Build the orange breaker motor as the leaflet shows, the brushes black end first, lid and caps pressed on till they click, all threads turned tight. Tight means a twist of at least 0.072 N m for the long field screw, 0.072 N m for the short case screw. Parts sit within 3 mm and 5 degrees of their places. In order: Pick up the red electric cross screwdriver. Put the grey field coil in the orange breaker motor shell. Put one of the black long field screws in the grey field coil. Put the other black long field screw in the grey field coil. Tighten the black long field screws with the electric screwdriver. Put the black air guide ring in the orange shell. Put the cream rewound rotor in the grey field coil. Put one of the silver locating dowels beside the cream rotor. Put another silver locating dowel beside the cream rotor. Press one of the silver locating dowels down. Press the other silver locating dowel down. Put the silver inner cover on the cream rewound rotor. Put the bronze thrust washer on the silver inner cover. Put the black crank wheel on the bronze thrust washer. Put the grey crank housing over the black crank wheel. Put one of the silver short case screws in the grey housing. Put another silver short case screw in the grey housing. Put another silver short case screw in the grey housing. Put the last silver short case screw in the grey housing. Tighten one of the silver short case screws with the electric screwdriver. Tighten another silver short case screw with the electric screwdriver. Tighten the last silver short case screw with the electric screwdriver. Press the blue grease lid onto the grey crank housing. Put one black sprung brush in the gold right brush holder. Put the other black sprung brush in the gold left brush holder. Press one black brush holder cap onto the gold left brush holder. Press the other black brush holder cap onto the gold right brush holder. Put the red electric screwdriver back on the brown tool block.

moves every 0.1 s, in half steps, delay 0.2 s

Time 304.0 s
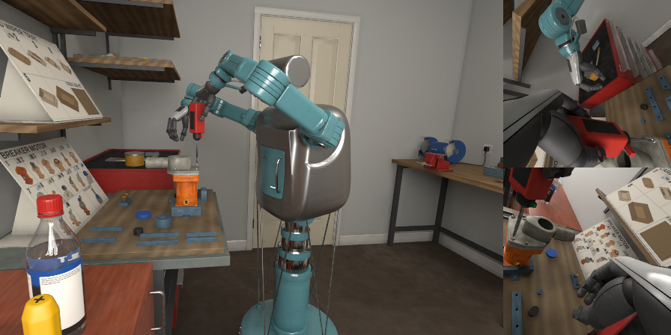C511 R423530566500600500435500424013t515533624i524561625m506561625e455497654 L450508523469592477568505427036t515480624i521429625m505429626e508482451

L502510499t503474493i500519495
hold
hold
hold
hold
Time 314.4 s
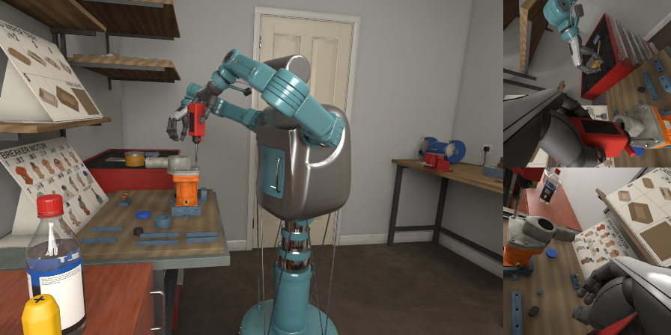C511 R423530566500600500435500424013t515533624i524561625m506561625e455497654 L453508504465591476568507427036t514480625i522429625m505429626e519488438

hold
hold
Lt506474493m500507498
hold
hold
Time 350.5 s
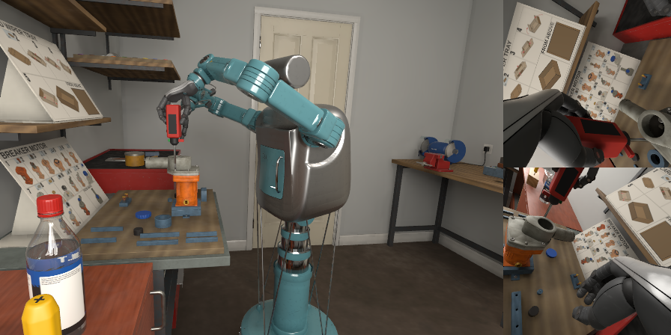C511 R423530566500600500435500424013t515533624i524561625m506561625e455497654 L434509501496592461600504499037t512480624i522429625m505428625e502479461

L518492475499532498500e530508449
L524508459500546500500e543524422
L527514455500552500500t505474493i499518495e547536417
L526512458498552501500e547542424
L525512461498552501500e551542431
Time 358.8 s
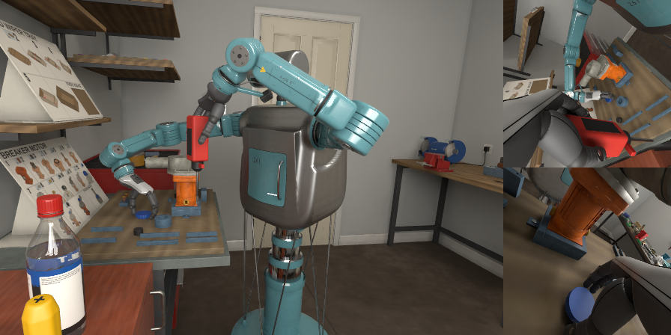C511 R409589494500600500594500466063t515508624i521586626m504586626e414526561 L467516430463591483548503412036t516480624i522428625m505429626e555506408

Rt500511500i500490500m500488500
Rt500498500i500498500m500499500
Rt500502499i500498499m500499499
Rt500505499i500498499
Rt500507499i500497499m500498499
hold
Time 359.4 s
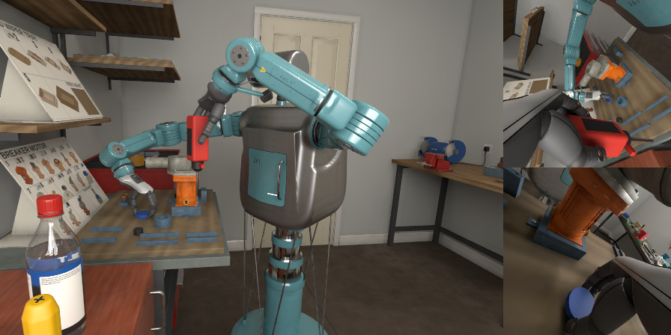C511 R409589494500600500594500466048t515514624i521578626m504576626e414526561 L467516430463591483548503412036t516480624i522428625m505429626e555506408

hold
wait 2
R500496500e499490498
R500488500
R500480500
R501476502
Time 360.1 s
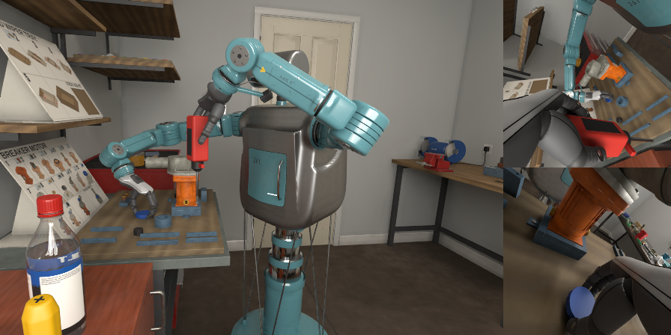C511 R409588494500600500594500466047t515515624i521578625m504577625e414524561 L467516430463591483548503412036t516480624i522428625m505429626e555506408

R505472481
R510472447
R523466427
R543450429
R559434454e502464477
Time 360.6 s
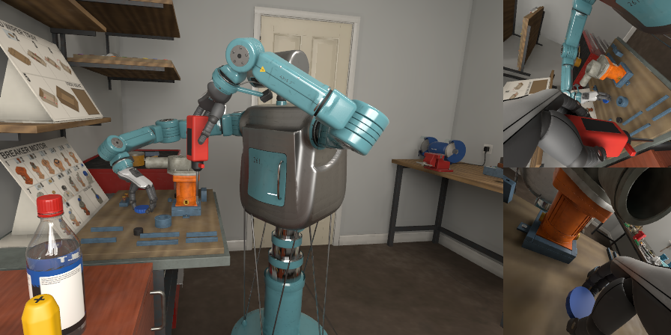C511 R411581487500600500594500466047t515515624i521578625m504577625e415522553 L467516430463591483548503412036t516480624i522428625m505429626e555506408

R571426489e492456517
R577422514e488456541
R579420524
R579420524
R579422522
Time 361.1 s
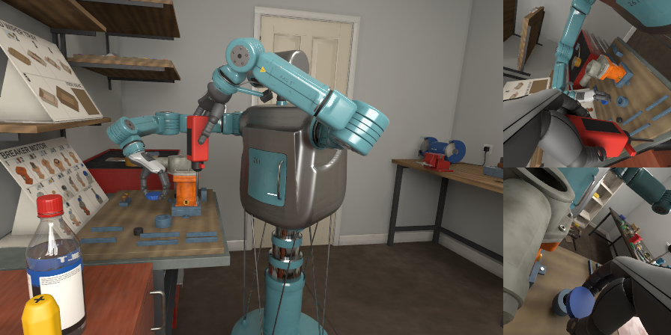C511 R428563481499600500594501466047t515515624i521578625m504577625e414511556 L467516430463591483548504412036t516480624i522428625m505429626e555506408

R579420522e500456519
R579420522e503454512
R577422523e506456506
R577422523e508456505
R579422522e512454500
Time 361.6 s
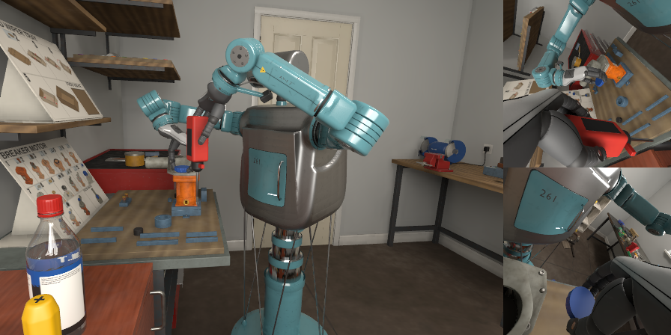C511 R449541487499600500594501466047t515515624i521578625m504577625e414500561 L467516430463591483548504412036t516480624i522428625m505429626e555506408

R579420522e514450496
R572424533
R560434555
R529458574
R485486587e493504584
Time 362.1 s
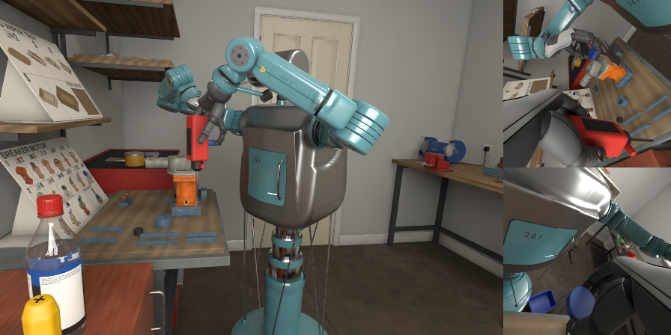C511 R469521495499600500594501466047t515515624i521578625m504577625e417488564 L467516430463591483548504412036t516480624i522428625m505429626e555506408

R445512574
R416530543t502506500i499497500
R401540514
R395544501
R401542500501500502500
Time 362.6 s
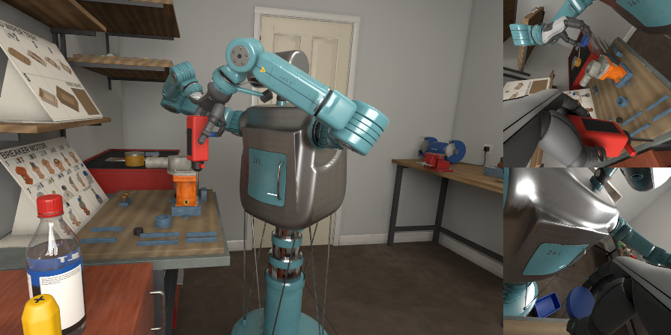C511 R459521511500600499594500466047t516516624i521578625m504577625e414495582 L467516430463591483548504412036t516480624i522428625m505429626e555506408

R413536500t499505500i500496500e496518509
R431534498
R456536497
R476530499
hold
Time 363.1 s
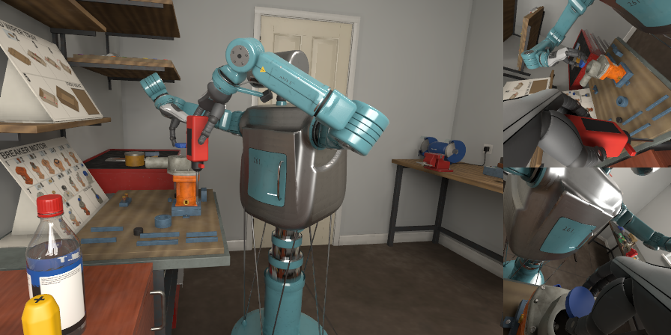C511 R436531511500600500594500466047t516515625i521578626m504577625e413501584 L467516430463591483548503412036t516480624i522428625m505429626e555506408

hold
hold
hold
R500510500
R500518500499500503500
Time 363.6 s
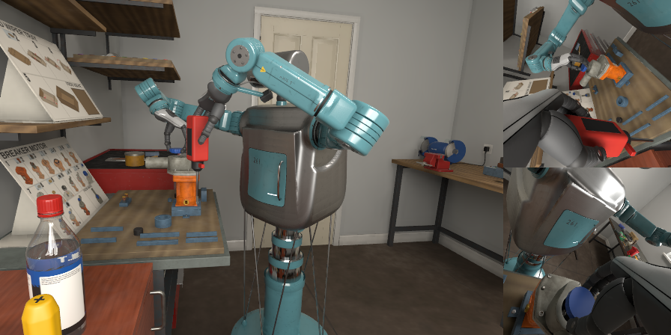C511 R434534511500600500594500466047t515515625i521578626m504577625e413502584 L467516430463591483548503412036t516480624i522428625m505429626e555506408

R500518500
R500514500
R500508500
hold
hold
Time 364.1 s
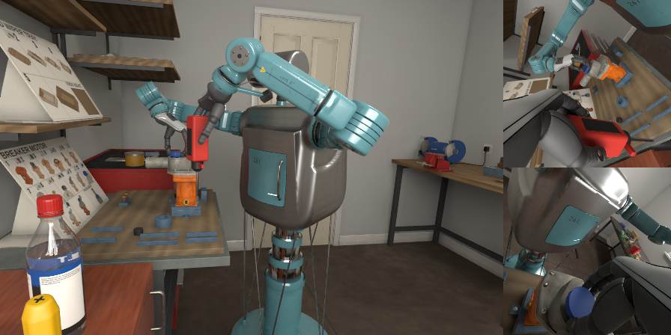C511 R434538511498600499594501466047t515515625i521578626m504576625e413504585 L467516430463591483548503412036t516480624i522428625m505429626e555506408

R500504500t500503500i500498500m500499500
Rt501500500i499500500m500499500
Rt500499500i500501500m500501500
Rt500498500i500502500m500502500
Rt500498500i500503500m500503500
Rt500497500i500504500m500504500
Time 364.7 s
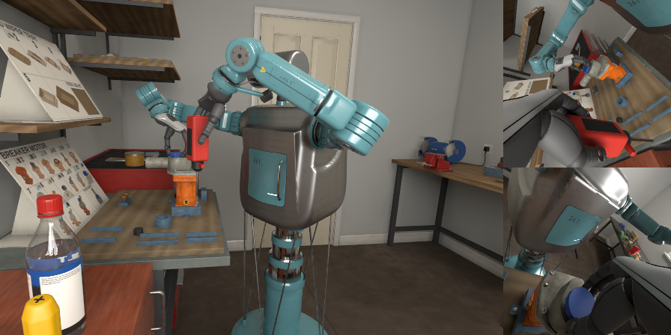C511 R434538511499600499594501466049t516513625i521578626m504577625e413504585 L467516430463591483548503412036t516480624i522428625m505429626e555506408

Rt500496500i500507500m500504500
Rt500497500i500507500
Ri500507500m500503500
Ri500506500m500501500
R500494500
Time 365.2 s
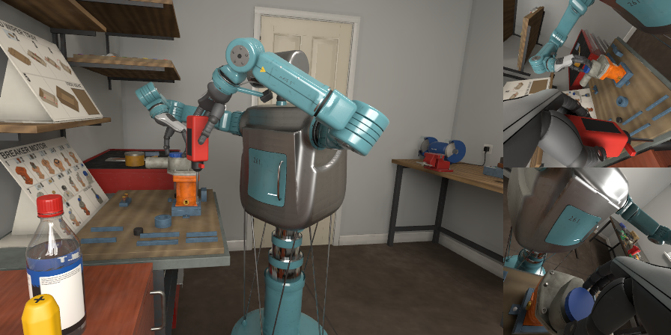C511 R434538511499600499594501466058t515510625i521583625m504582625e413504585 L467516430463591483548503412036t516480624i522428625m505429626e555506408

R500478500
R500472500i500499500
Rt500501500i500497500
Ri500496500
hold
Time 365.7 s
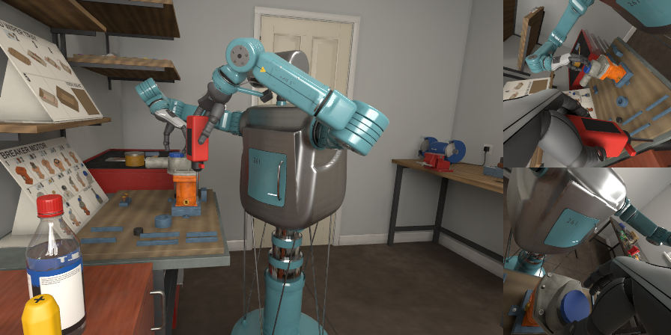C511 R434534511498600500594501466060t515509625i521586625m504583625e413502584 L467516430463591483548503412036t516480624i522428625m505429626e555506408

hold
Rt500503499i500495500m500494500
Rt500509499i500490500m500489500
Rt500510500i500488500m500488500
Rt499511500i500488500m500489500
Rt500510500i500495500m500495500
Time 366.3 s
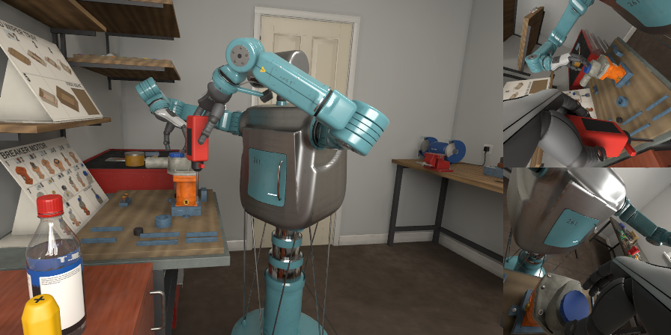C511 R434534511498600500594501466046t516515624i521577625m504575625e413502584 L467516430463591483548503412036t516480624i522428625m505429626e555506408

Rt500503500i500495500m500496500
Rt500503500
Rt500503499i500497499 Li498519495
Rt501515496i500490497m500495498
Rt500502500i500499500m500499500
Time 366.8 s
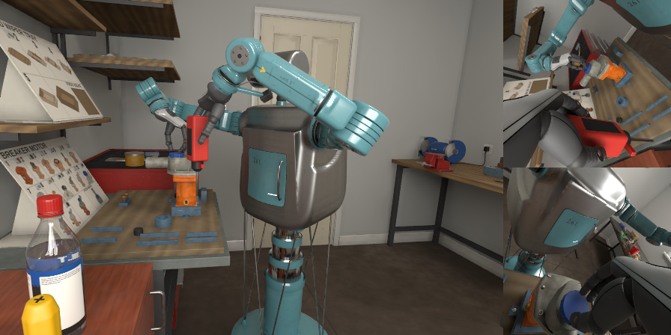C511 R434534511498600500594501466028t515524625i521567625m504567625e413502584 L467516430463591483548503412036t516480624i522428625m505429626e555506408

Rt501509498i500494499m500497499
Rt499494502i500505502m500503501
hold
hold
R503506501501500497500
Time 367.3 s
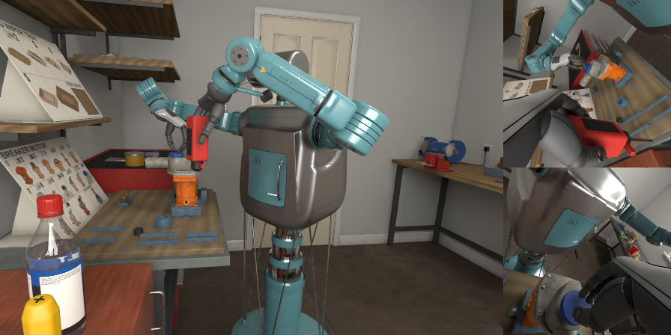C511 R434534511498600500594501466017t516531623i521563625m504565625e413502584 L467516430463591483548503412036t516480624i521428625m505429626e555506408

R504512502
R502516503501500497500
R499520503
R498520501i501502500
R498520501
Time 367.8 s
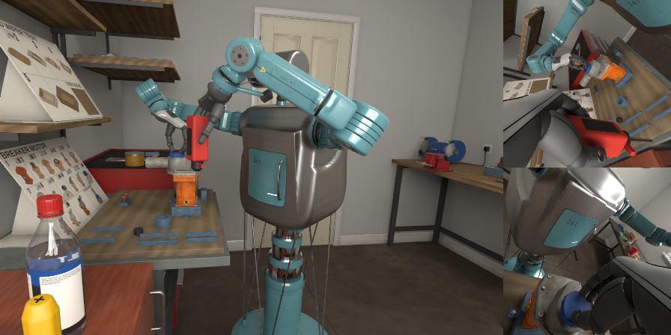C511 R435535511500600500594500466024t514526624i521565625m504567625e413503584 L467516430463591483548504412036t516480624i521428625m505429626e555506408

Rt501501500
Ri500503500
R499518503
R499508503i500503501e501494502
R499494503
R498478501t501504499i500499500m500499500
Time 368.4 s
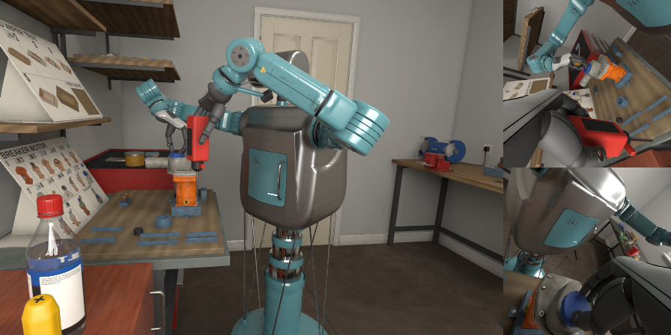C511 R435535511500600500594500466025t514527624i521567625m504567625e413503584 L467516430463591483548504412036t516480624i521428625m505429626e555506408

R500466500t500499500i500499500m501500500
R503476501t500499500
Lt501473492m501507498
hold
Rm499500500
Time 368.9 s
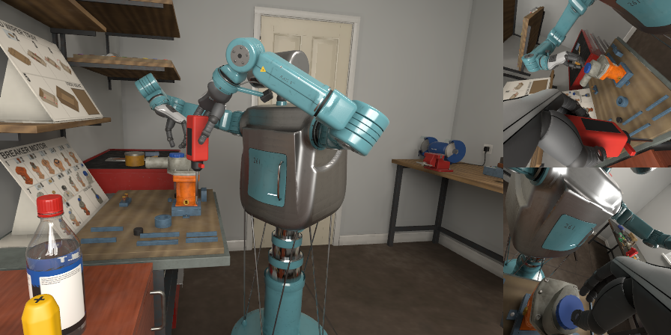C511 R435530511500600500594500466025t515527624i521567625m505567625e413500584 L467516430463591483548503412036t516480624i521428625m505429626e555506408

R500500500
Rt500496501i500505501m500496498
Rt500484502i498518502m501484486
Rt500471501i496531500m501479469
Rt500466498i494531497m501481458
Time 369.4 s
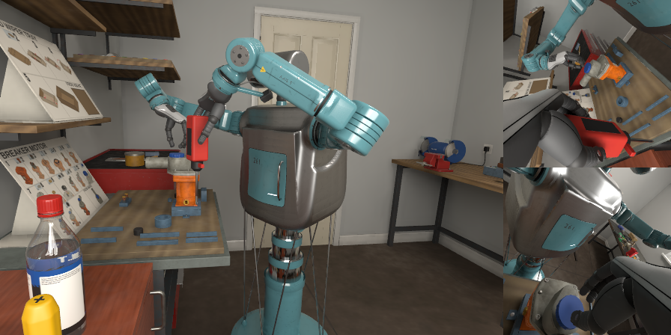C511 R435530511500600500594500466029t515523625i521573627m504562622e413500584 L467516430463591483548503412036t515479624i521428625m506429626e555506408

Rt501474497i496522496m501492464
hold
Rt500494499m501500492
Rm500500497
hold
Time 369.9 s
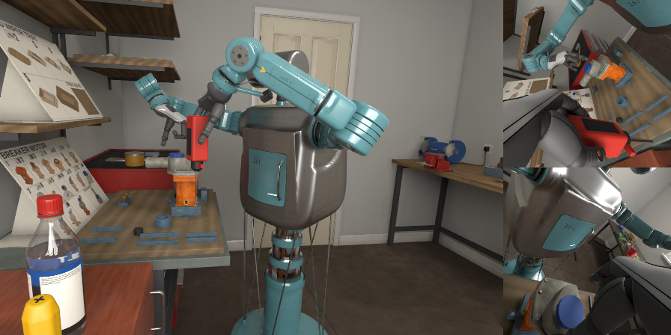C511 R435530511500600500594500466072t516488623i516606624m506544576e413500584 L467516430463591483548503412036t515479624i521428625m506429626e555506408

Rm500500499
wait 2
R470500509488518507500t500505502i500491502
R441500518476536515500t500511502i500485502
R429500525471542518500t500514501i500483501
R429500525472544520500t500512500i500488500
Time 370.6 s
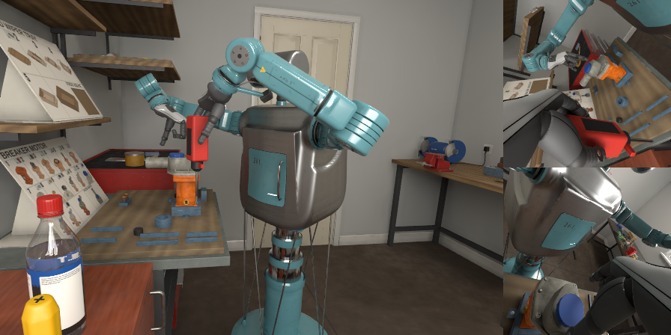C511 R430530512496600495591501458068t515489623i516601625m506544574e415502591 L467516430463591484548504412036t515479624i521428625m506429626e555506408

R431500521476544522500t500508500i499489500
R430500520478544525500i499487500
R430502520480544529500t500502498i500488500
R432504519481544530500t500507499i500488500
R432510519481544530500t500511500i500488500
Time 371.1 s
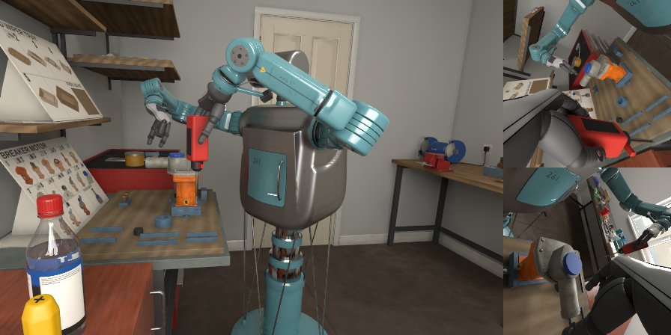C511 R410530517470593478566503425042t515504625i515579625m506544574e421506610 L467516430463591483548504412036t515479624i521428625m506429626e555506408

R432520519480544529500t500511500i500488500
R435542517482542528500t500511500i500494500
R441566515485538526500t500510500i500495500
R460588511490526518500t500511500
R478602506495514510500t500511500
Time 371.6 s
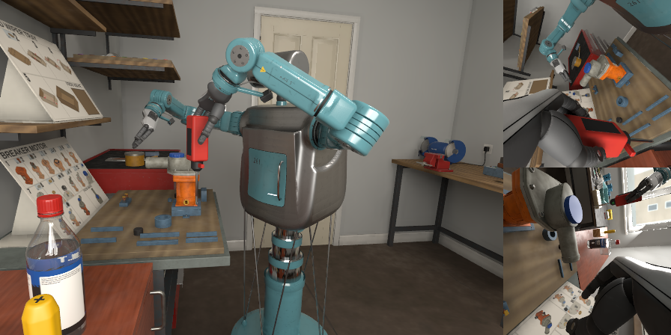C511 R391537522439578482530502405021t515518624i515565626m506544574e428511621 L467516430463591483548504412036t515479624i521428625m506428626e555506408

R490610504499506506500t500504499i501494498
R494608501500504504500t501517495i503481493m500500498
R496596500t500503500i500501500m500500501
R498582501499502503500t501510498i501494498m500500499
R498566501t502519493i503486493m500500497e491508489
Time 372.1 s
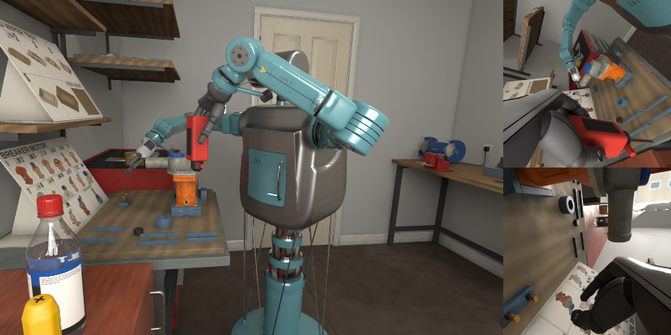C511 R386563523432572487519500402000t516533623i517552622m506544573e428516622 L467516430463591483548503412036t515479624i521428625m506428626e555506408

R498552501t499498501i499504501m500500501e492502491 Lt503473492m499507498
R498528501t499493503i498511504m500500501
R500512500t499492503
hold
R500498500500502500500
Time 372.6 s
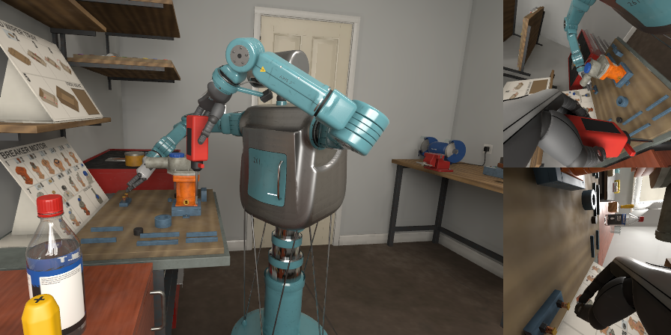C511 R385577523431571487519500402001t515534624i516558625m506544574e427518619 L467516430463591483548503412036t516479624i521428625m505429626e555506408

Ri500501500
hold
R498502501
R493516500
R486530497
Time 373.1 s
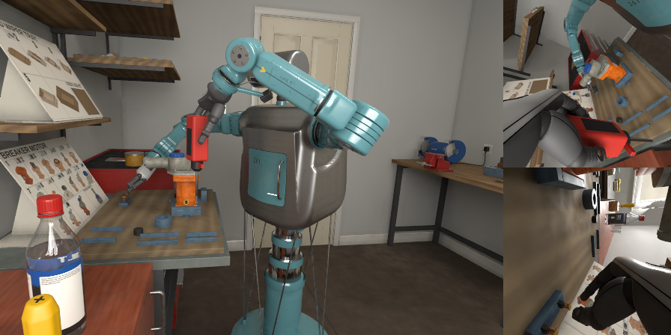C511 R385577523431571488518500402006t515532625i516561626m506544574e427518619 L467516430463591483548503412036t516479624i521428625m504429626e555506408

R485532498
R487526498
R496514500
R498504501
hold
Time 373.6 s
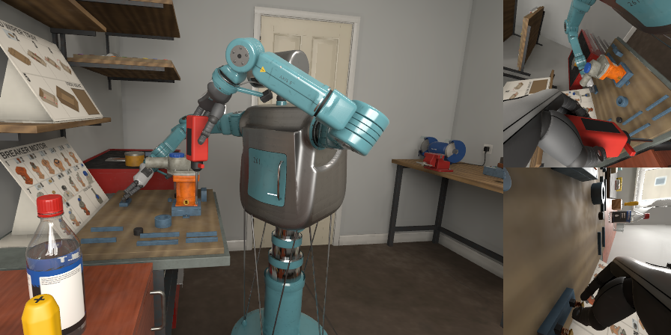C511 R382584523431571488518500402006t515532625i516561626m506544574e425520617 L467516430463591483548503412036t516479624i521428625m504429626e555506408

R500500500
Rt500504500i500497500
Rt500506500i501495500
Ri501495500
Rt500506500i501494500
Rt500505500i500494500
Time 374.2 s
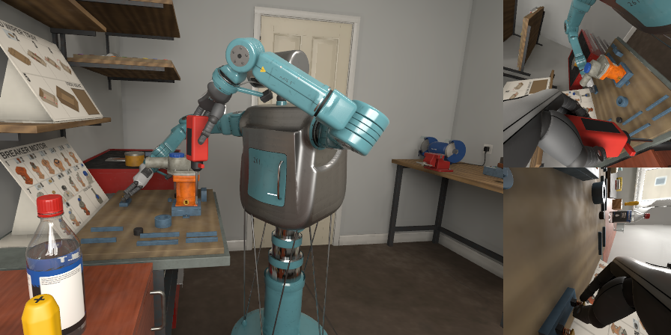C511 R382584523431571488518500402000t515536625i516558626m506544574e425520617 L467516430463591483548503412036t516479624i521428625m504429626e555506408

Rt500502499i500497499
Rt501505497i501494497m500500498
Rm500500497
Rt501511497i502492497m500500497
Rt500510498i501492498m500500497
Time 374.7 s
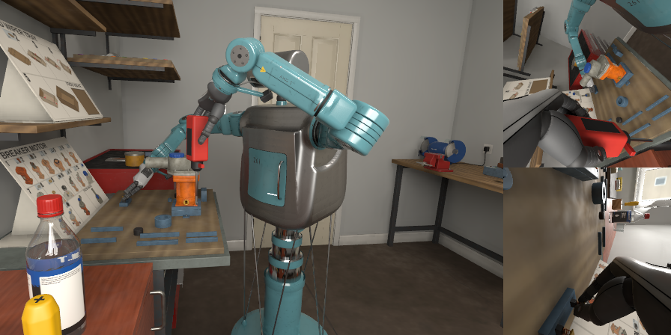C511 R382584523431571488518500402000t515537624i516555626m506544572e425520617 L467516430463591483548503412036t516479624i521428625m504429626e555506408

hold
Rm500500497 Lt501473492
hold
Rt501508498m500500497
hold
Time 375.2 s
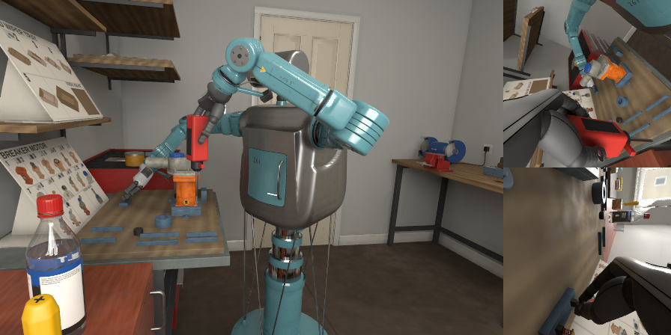C511 R382584523431571488518500402000t515538625i516556626m506544568e425520617 L467516430463591483548503412036t515479624i521428625m504429626e555506408

hold
R500492500
R500482500
R500472500
R500464500
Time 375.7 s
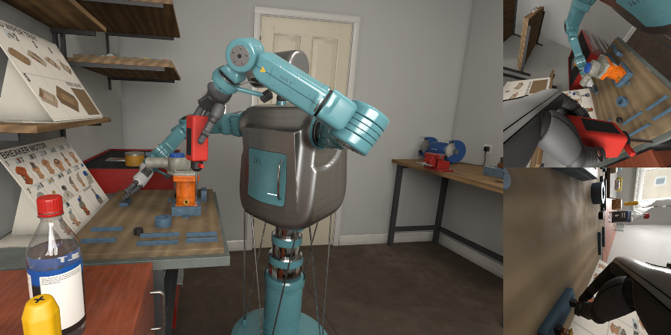C511 R382582523431571488518500402000t515538625i516556626m506544567e425519617 L467516430463591483548503412036t515479624i521428625m504429626e555506408

R498452501
R500440500
R500430500
R500428500
R500434500
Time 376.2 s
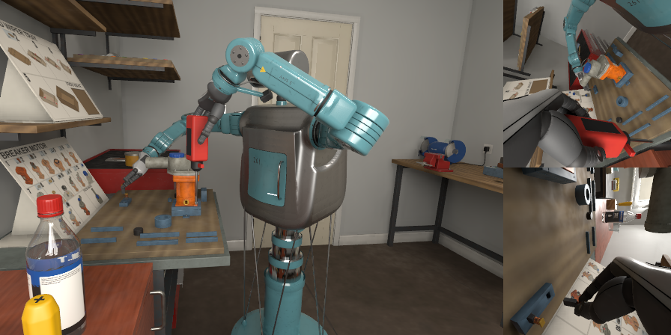C511 R382568523431571487518500402000t515538625i516556626m506544567e427516620 L467516430463591483548504412036t515479624i521428625m504429626e555506408

R500442500
R500452500
R498462501
R498478501
R500492500
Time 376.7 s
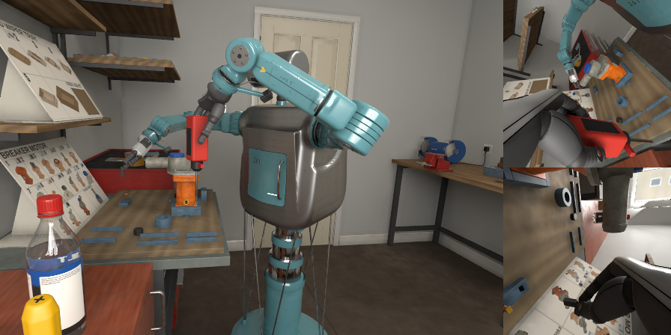C511 R382554523431571487518500402000t515538625i516556626m506544567e428514621 L467516430463591483548504412036t515479624i521428625m504429626e555506408

hold
hold
B500500499
B498500492
B496501480
B494502466
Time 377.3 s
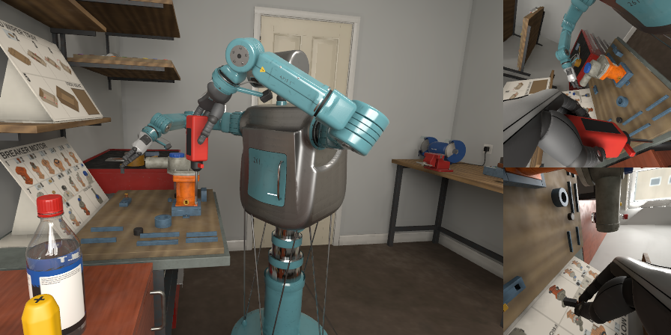C511 R382553524431571488517500401000t515538625i516556626m506544567e429513622 L466516431463591484547504412036t515479624i521428625m504429626e554506408

B491502453
B489502443
B488503435
B487504431
B487504429
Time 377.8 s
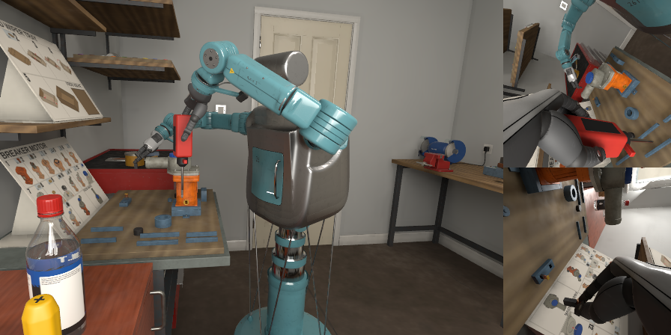C511 R387553557430571501498500400000t515538625i516556626m506544567e452513644 L452516449460591491529503404036t515479624i521428625m504428626e533506410

B488504431
B488503436
B489503443
B492502453
B494502465
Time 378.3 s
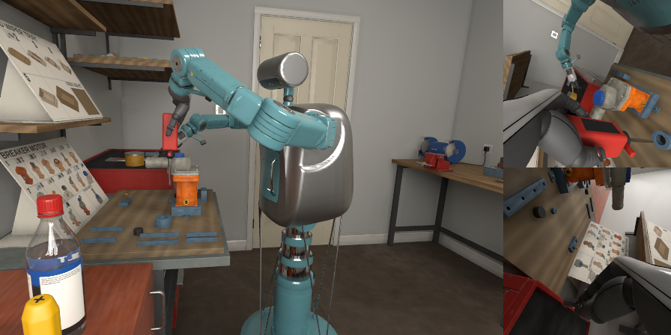C511 R403553598432571519473500404000t515538625i516556626m506544567e488513665 L438516477459591502504503400036t515479624i521428625m504428626e507506418

B496501479
hold
hold
hold
hold
